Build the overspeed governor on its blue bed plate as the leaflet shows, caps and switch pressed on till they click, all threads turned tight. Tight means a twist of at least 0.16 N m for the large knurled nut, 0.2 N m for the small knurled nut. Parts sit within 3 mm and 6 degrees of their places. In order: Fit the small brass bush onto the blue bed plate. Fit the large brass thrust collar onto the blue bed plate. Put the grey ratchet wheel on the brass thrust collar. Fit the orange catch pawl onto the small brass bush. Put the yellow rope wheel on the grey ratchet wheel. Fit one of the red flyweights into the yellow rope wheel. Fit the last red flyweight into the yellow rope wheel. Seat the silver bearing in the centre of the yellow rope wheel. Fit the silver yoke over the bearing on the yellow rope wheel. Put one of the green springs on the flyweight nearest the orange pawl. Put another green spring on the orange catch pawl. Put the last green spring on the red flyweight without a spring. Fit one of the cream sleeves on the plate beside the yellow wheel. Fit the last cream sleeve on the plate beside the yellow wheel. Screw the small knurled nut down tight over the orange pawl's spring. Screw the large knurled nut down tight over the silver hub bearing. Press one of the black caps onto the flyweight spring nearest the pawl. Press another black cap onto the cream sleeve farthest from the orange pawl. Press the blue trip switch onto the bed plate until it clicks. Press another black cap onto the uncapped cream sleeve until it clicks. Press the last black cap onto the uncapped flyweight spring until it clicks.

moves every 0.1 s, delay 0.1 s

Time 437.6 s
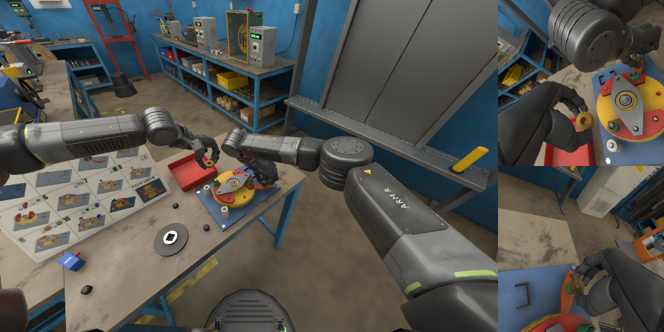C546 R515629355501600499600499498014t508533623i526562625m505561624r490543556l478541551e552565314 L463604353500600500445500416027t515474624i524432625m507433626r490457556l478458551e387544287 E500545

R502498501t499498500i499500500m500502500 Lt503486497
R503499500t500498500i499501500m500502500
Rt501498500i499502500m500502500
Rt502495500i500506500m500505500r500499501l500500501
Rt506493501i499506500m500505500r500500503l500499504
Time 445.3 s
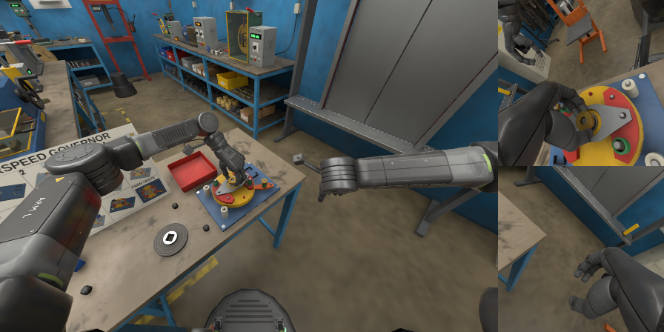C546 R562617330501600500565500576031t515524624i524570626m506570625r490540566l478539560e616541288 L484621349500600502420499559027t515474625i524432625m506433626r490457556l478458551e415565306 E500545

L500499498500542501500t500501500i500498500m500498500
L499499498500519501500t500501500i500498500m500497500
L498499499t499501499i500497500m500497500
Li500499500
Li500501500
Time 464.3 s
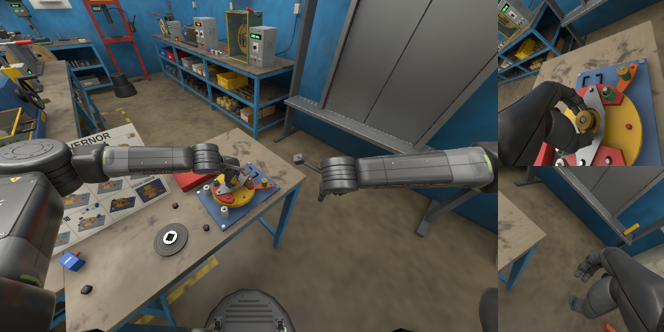C546 R563617330500600500565500576031t515524624i524570626m506570625r490540566l479539560e616542288 L483622349500600500480500402034t515478624i523429625m506429625r490459565l478461559e402558300 E500545

L500500499500437500500r500501501
L500499499500437501500
L500499498499437501500e556501516
L500500498499438501500e557479514
L499499499499438501500t500495500i500503500m500504500e554472510
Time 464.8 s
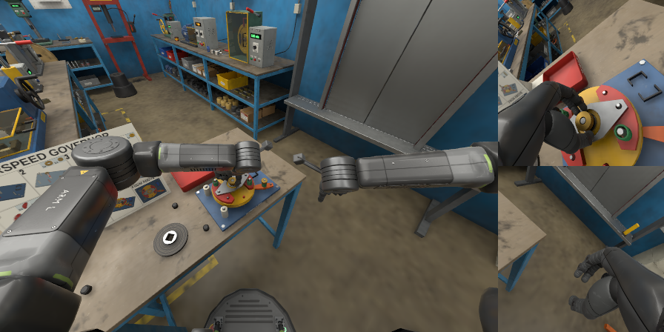C546 R562617330500600500565500576031t515524624i524570626m506570625r490540566l478539560e616542288 L483622349501600501577500437034t515478624i523429625m506429625r490460566l478461559e425563310 E500545

L499498499499438500500i500504500e546486505
L499497498500456500500t500495500m500504500
L498499498500500500500t500499500i500499500m500500501
L498499499500540500500t502494499i500501500m500503499
L498499499500559500500t502489497i499504499m500505498r500500497l501499498e467480498
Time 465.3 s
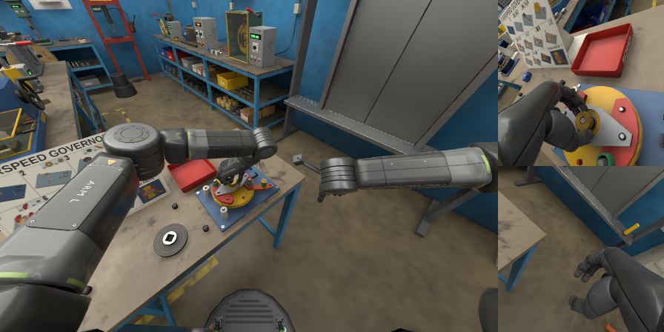C546 R562618330500600500565500576031t515524624i524570626m506570625r490540566l479539560e615542288 L483623349500600501599500485030t515476625i524430625m506431626r490460566l478461559e441557312 E500545

L498499498500562500500t501484496i499506499m500507497
L498498499500563500500t499485496r500500497l501500497e455481491
L499498499500563500500i500506499m500507498r500500497l500500498
L499498499500563500500t497486496r500500497l500500498e452485484
L499499499500562500500r500500497l500500498
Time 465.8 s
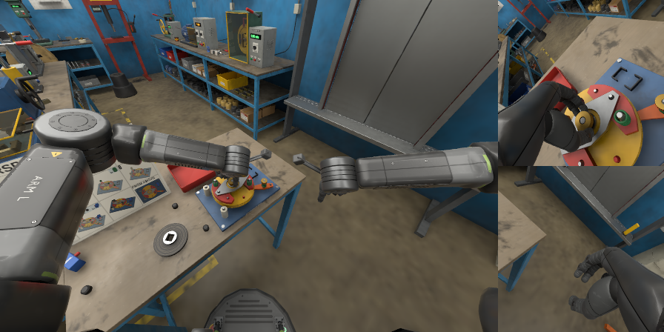C546 R562617330500600500565500576031t515524624i524570626m506570625r490540566l478539560e616542288 L483623349500600500534500406027t517473624i524432625m506432625r490460561l479460556e421548309 E500545

L499498499500560500500r500500497l500499498e456492480
L499498499501556499500e466491482
L499498499501546499500r500499498l500499498
L499498499500535499500
L499499499500530500500
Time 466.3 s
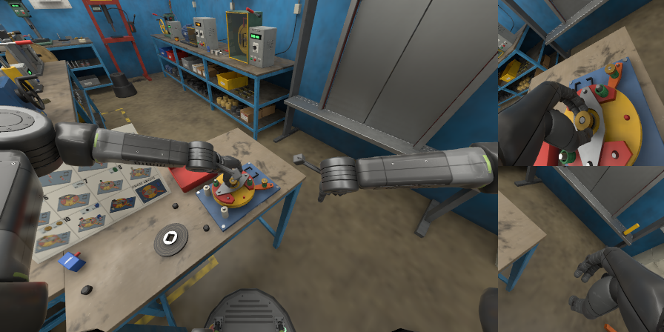C546 R563617330500600500565500576031t515524624i524570626m506570625r490540566l479539560e616542288 L484623348499600500445500417026t515473624i524432625m506431626r491460558l479459553e404543300 E500545

L499499499500529500500t500487497m500509497r499499499l500499498
L499498500500528499500
L499498500500527499500e493519499
L500498500500526499500r500499499e488537498
L499498499500527500500e492544499
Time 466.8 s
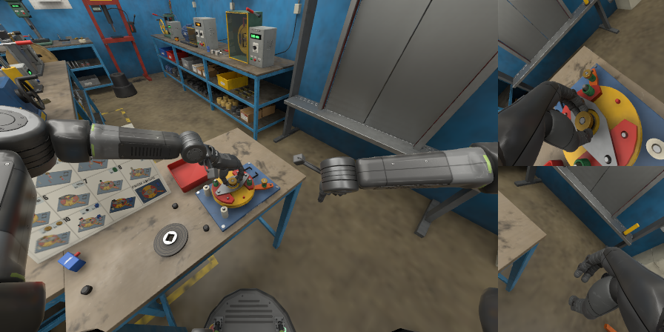C546 R562617330500600500565500576031t515524624i524570626m506570625r490540566l478539560e616542288 L483623349500600500412500452027t515474624i524433625m507432625r490459557l478458551e402542299 E500545

L500498499500530500500e498544500
L500498499501539500500e510551504
L500498499501547500500e524545510
L499499499500555500500
L500499499500559500500t500488497i499504499m499507498r500499500
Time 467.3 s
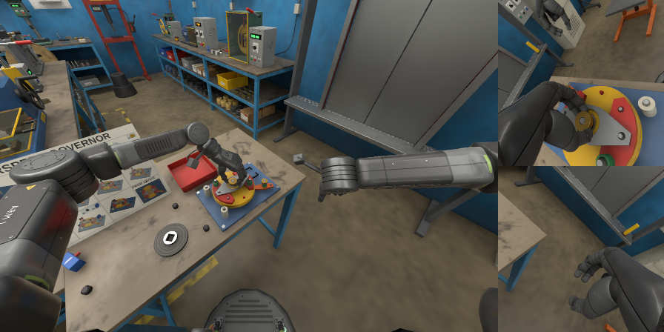C546 R563617330500600500565500576031t515524624i524570626m506570625r490540566l478539560e617542288 L483623349500600500401500515026t515474624i524433625m507432625r490458556l478458551e404565300 E500545

L500498499500563500500t500495499i500502500m500503499
L500498498500561501500t500501500i500499500m500499500r500501500e565494520
L500498498501542501500t500501500r500501500
L500498498501520501500t500501500i500498500m500498500
Lt499500500i500497500m500497500
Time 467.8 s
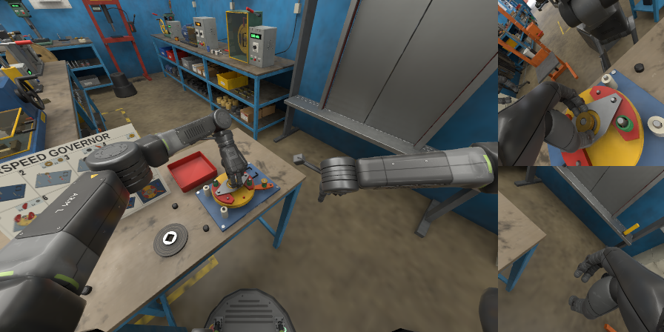C546 R562617330500600500565500576031t515524624i524570626m506570625r490540566l479539560e616542287 L483622348501600500450501587031t516477625i524432625m506431625r490458556l478458551e429567310 E500545

Lt499500499i500498500
Lt498500499
L499499500500491501500
L499499500500469500500e468501493
L498500499500448500500t499499500
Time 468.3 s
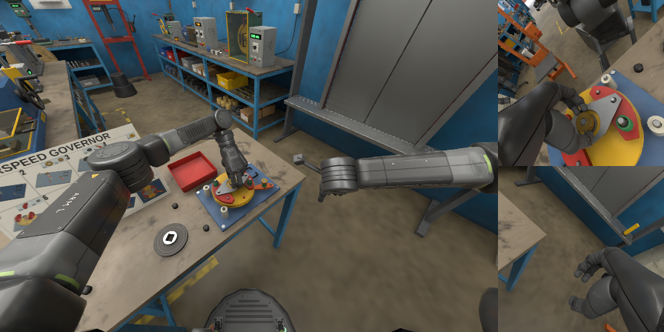C546 R562617330500600500565500576031t515524624i524570626m506570625r490540566l478539560e616542288 L483622349500600500445500583034t515478624i524430625m506428625r490458556l478458551e430567310 E500545

L496499499500439500500t500499500
L497498498500439499500t501500500r500501502l500501501e444498477
L499498498501445499500
L500498499501449499500i500499500r500501505l501502505e466481484
L501499499501455499500
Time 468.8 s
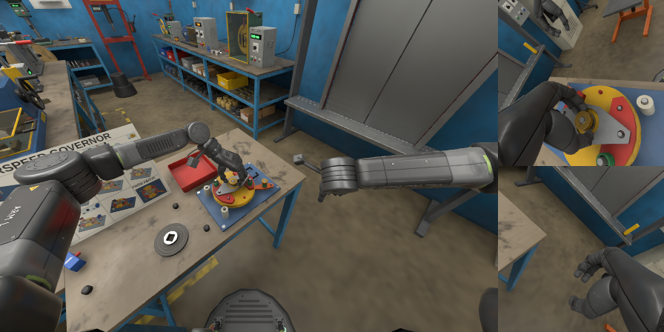C546 R563617330500600500565500576031t515524624i524570626m506570625r490540566l479539560e617542288 L483623349499600500400499500034t515478624i524429625m506428625r490459558l478459552e405566301 E500545

L501498499501461499500r500501503
L500499498500465499500r500500502l500500502e492481496
L499499499500465499500r500500502l500500502
L499499498500465499500r500500502
L500499498500464500500r500500502l500500502e504497503
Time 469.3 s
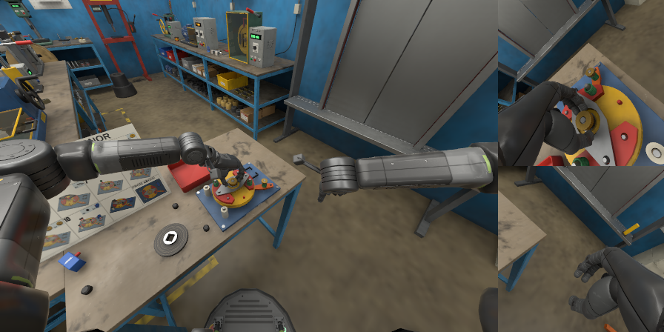C546 R563617330500600500565500576031t515524624i524570626m506570625r490540566l479539560e616542288 L483623349500600500422500438035t515478624i524429625m506428625r490460563l479461557e397556297 E500545

L500499500500463500500r500500502
L501499500500457500500m500501500
L500499499500448500500r500500501l500500501
L500499499501441500500r500500501e538510520
L500499500501439500500
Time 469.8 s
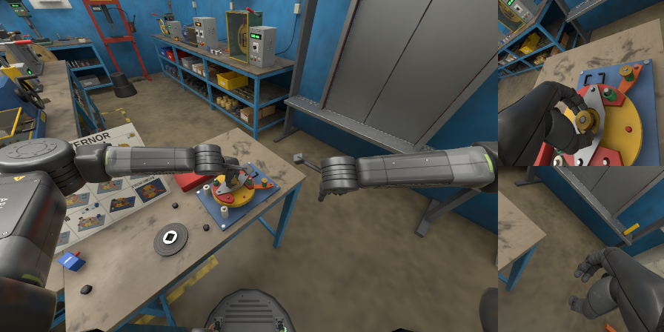C546 R563617330500600500565500576031t515524624i524570626m506570625r490540566l479539560e616542288 L483622349500600500486500401034t515478624i524428625m506429625r490460565l478461559e403558301 E500545

L501498500500437500500e553509521
L500500499499437500500
L500500498499438501500e556497515
L499500497499439501500m500501500e554476512
L499497499499438501500t500496500i500505500m500505500e553473509
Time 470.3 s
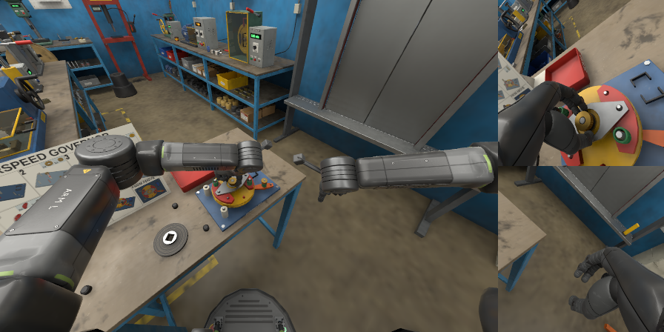C546 R562617330500600500565500576031t515524624i524570626m506570625r490540566l479539560e616542288 L483623349501600501581500441034t515478624i524428625m506429625r490460566l478461559e426563310 E500545

L499498499499437500500m500505500e544492504
L499499498499467500500t500496500i500505500m500505500
L499498498500514500500t501500500i499500500m500501499
L498499498500549500500t501495499i499503499m500505498r500500499l501500499e475484499
L498499498500560500500t500489497i499505498m500507497r500500497l501500497
